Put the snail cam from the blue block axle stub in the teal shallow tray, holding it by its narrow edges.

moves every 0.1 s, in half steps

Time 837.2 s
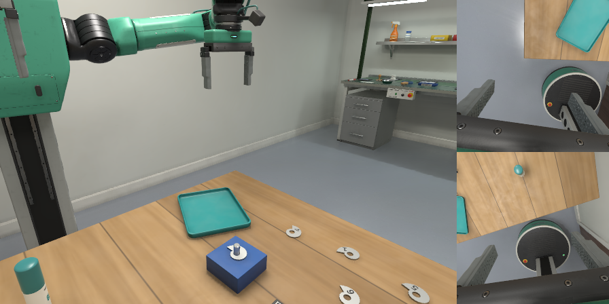C521 R416510343499600501417500445110e326467322 L499524431500600500417500445110e488483523

R497498500 L497498500500500500492
L498500490
L499504472500498500490
L501510443
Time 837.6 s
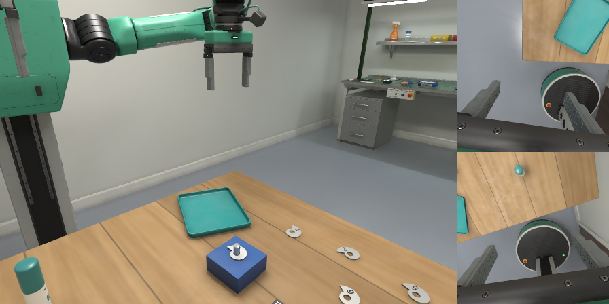C521 R416509343499600501417500445110e326468322 L499525427499600500417500444094e489481521

L503518415499496499492
L505522398499494499500
L504522391499494499493e518450390
L505522389499496499500e512454382
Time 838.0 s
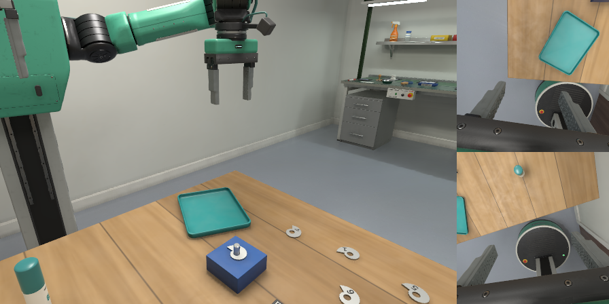C521 R417510342499600501417500445110e326467322 L501530406499600501419500441079e493472503

L505524389499494499492
L506526388499494499500
L506528388499494499492
L506530388e493498379
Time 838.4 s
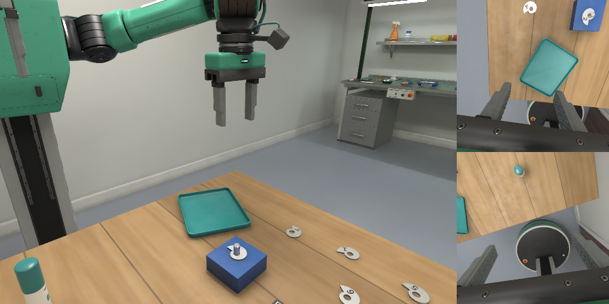C521 R416509343499600501417500445110e326467322 L502537383499600501422500438063e494467478

L505532389499496499492e488504379
L504534391499494499500e482514379
L504540394499494499493e478528380
R497498503 L505548395499494499500e472540383
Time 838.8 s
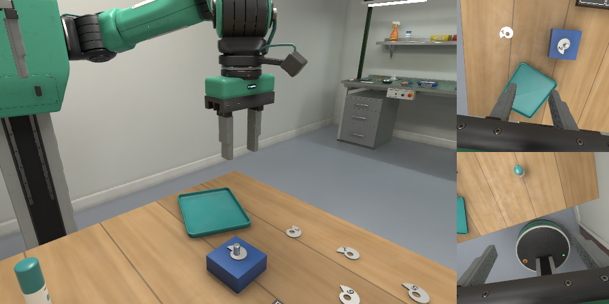C521 R416510342499600501417500445110e326467322 L503546360499600501424500435048e491469454

L507556402e467546386
L506566412497496497500e465556396
L505574428497494497500e464558409
L501572452
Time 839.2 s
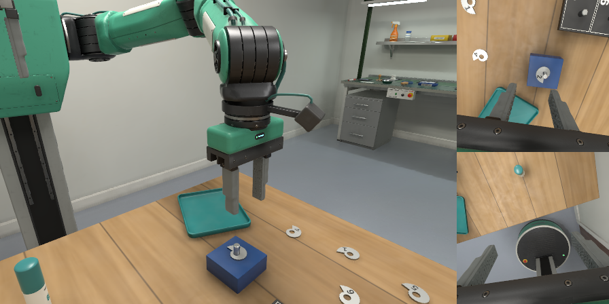C521 R416509343499600501417500445110e326467323 L505561343500600501426500432048e484479434

L501558476499496499500
L501534493
hold
hold
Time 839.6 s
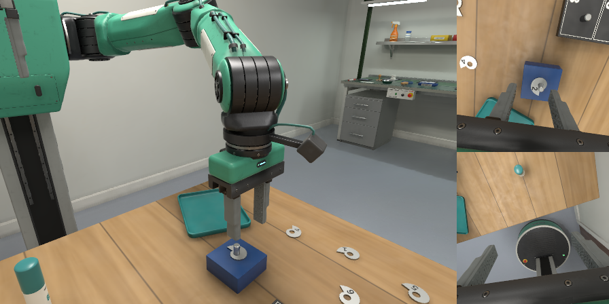C521 R416509343499600501417500445110e326467322 L505567341500600500427500431048e482485429

hold
L496498502
hold
L494500500
L484506499
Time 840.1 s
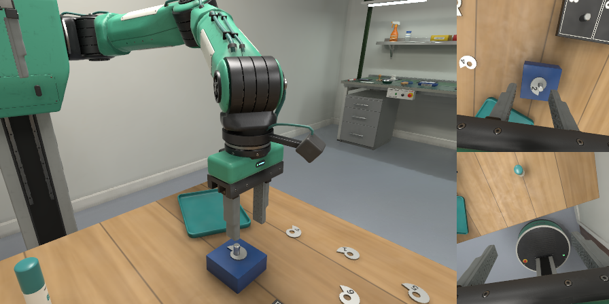C521 R416509343499600501417500445110e326467322 L505568341500600500427500431048e482485429

L474516498
L477532498
L487542499
L494538500
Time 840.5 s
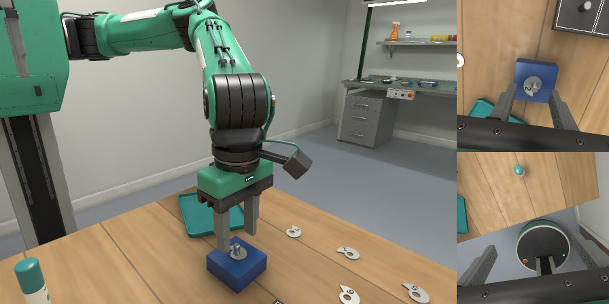C521 R416509343499600501417500445110e326467322 L501574340500600500427500431048e482488428

L499524501
L499514501
R496498502 L499510501
L499506501
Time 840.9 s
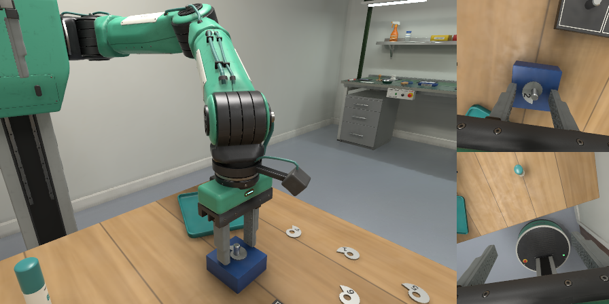C521 R416509343499600501417500445110e326467322 L501578340500600500427500431048e481491427

L499502501
hold
L496498502500500500460
L496498502500500500460
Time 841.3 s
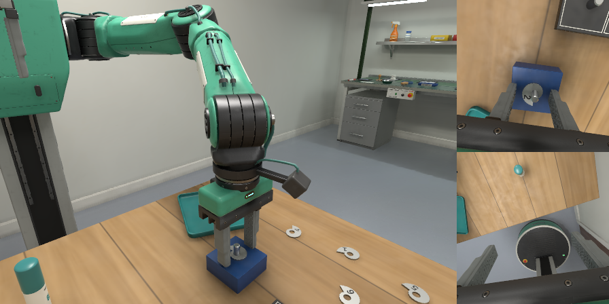C521 R416509343499600501417500445110e326467322 L501579340500600500427500431047e481492427

L497498503500500500460
L499498501499500499471
hold
hold
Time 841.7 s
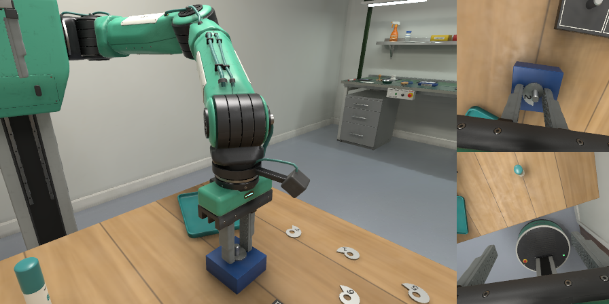C521 R416510343499600501417500445110e326467322 L501579340500600500427500431029e482492427

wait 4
L497496503
Le494498492
hold
hold
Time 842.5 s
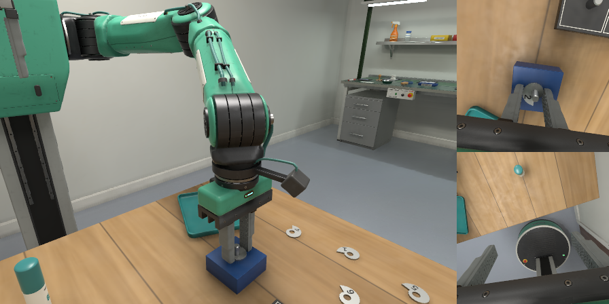C521 R416510343499600501417500445110e326467322 L501579340500600499427500431029e482490427

hold
L497492503
L497488503
L497482503
L496480502
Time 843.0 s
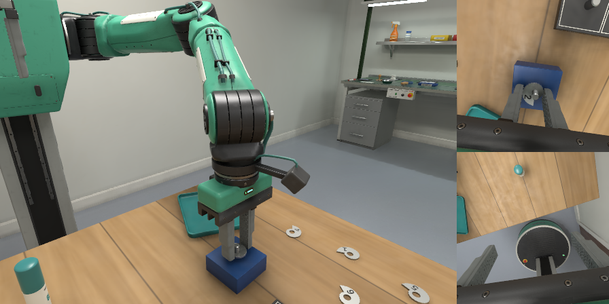C521 R416510343499600501417500445110e326467322 L501577340500600499427500431029e482489428

L496474502
L496470502
L497464503
L497464506
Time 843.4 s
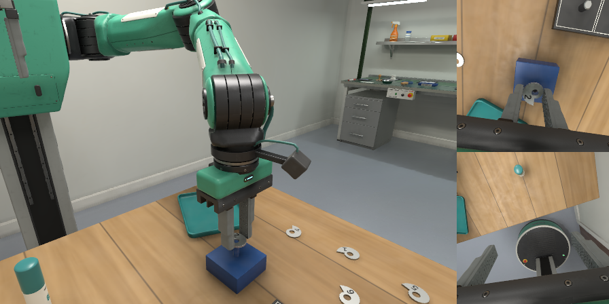C521 R416509343499600501417500445110e326467322 L501572340500600500427500431029e482487429

L492466523
L487468543e518472533
L481476570e529468560
L476484590501500501500e532468577
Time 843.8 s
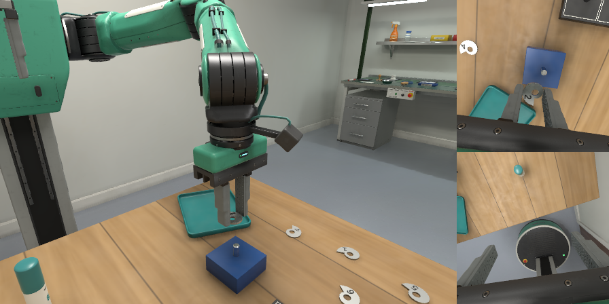C521 R416510342499600501417500445110e326467322 L499566349501600500427500431029e487480438

L475496600e532480582
L475506600e528488584
L474524599e527508583
L475534594e525526581
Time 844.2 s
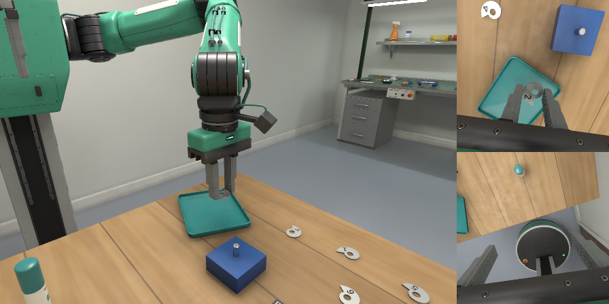C521 R416509343499600501417500445110e326467323 L494567369500600500427500431029e493477457

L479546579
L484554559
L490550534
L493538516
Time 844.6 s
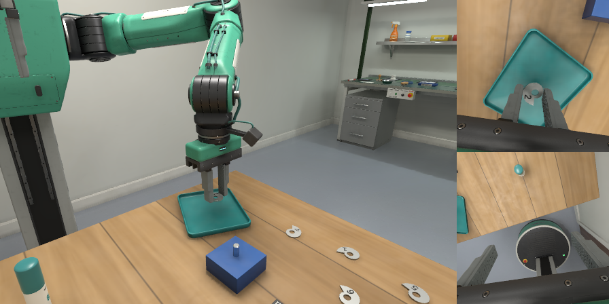C521 R416509343499600501417500445110e326467322 L491578382500600500427500431029e496483467

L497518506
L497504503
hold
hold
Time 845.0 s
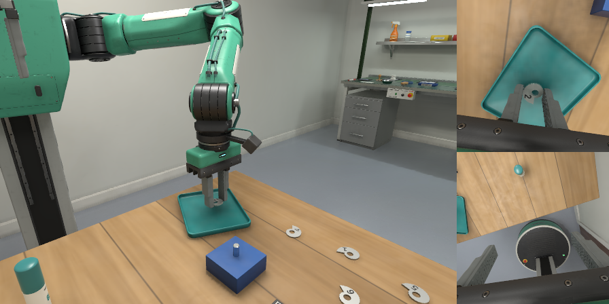C521 R416510343499600501417500445110e326467322 L491580383500600500427500431029e496484468

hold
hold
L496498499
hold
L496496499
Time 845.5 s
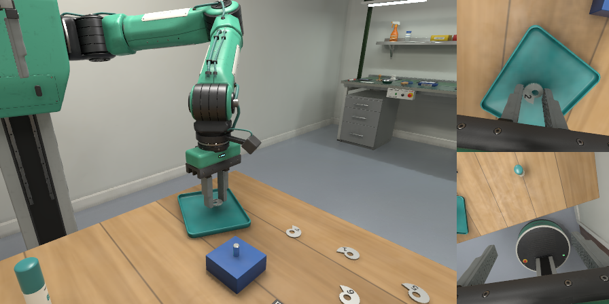C521 R416510343499600501417500445110e326467322 L491580382500600500427500431029e496484467

hold
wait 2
L499508501
L499516501
L497518500
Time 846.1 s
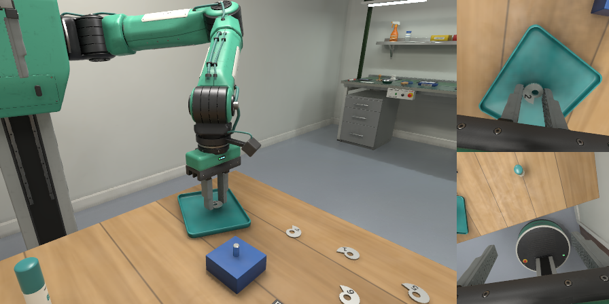C521 R416509343499600501417500445110e326467322 L491582382500600500427500431029e496485467

L499514499
L499510501
L499506501
hold
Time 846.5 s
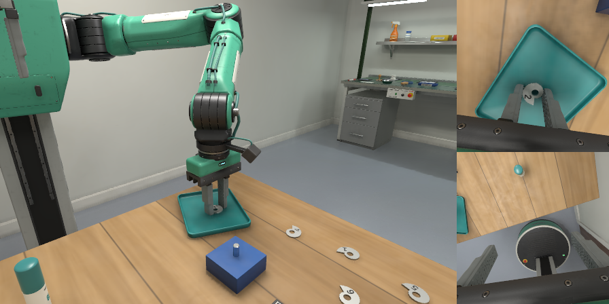C521 R416509343499600501417500445110e326467322 L491585382500600500427500431029e496486466

hold
hold
L497498500500500500510
L497498500500500500507
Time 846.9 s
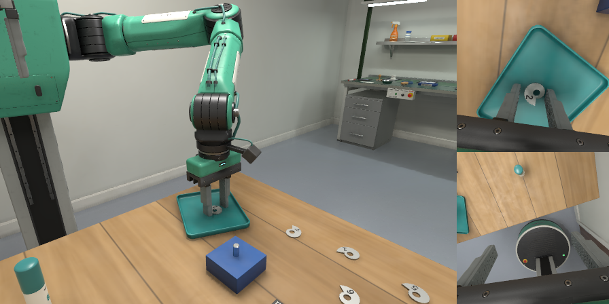C521 R416510343499600501417500445110e326467322 L491585382500600500427500431039e496486466

hold
hold
L499492501499500499504
L497482500
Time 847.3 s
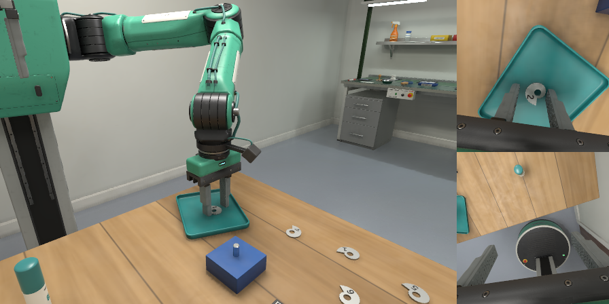C521 R416510343499600501417500445110e326467322 L491584382500600500427500431040e496486466

L497460500500500500520e499480504
L496438502e497468506
L496416502500500500526
L496406502
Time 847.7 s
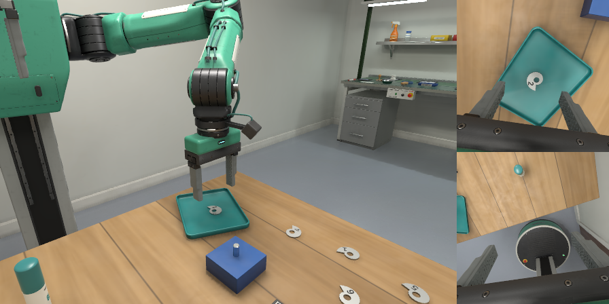C521 R416510343499600501417500445110e326467322 L491571382500600500427500431085e496480469

L497408500500500500529
L497426500
L497452500
L497476500
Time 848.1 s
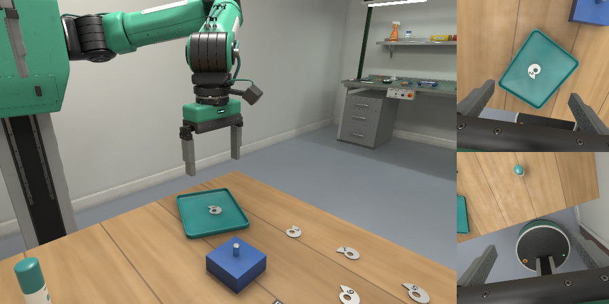C521 R416509343499600501417500445110e326467322 L491558382500600500427500431110e496476473

hold
hold
hold
hold
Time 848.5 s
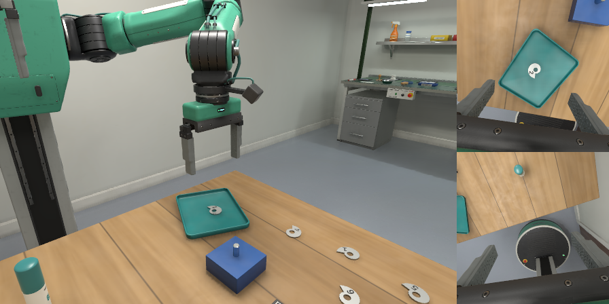C521 R416510343499600501417500445110e326467322 L491558382500600500427500431110e496476473

hold
hold
hold
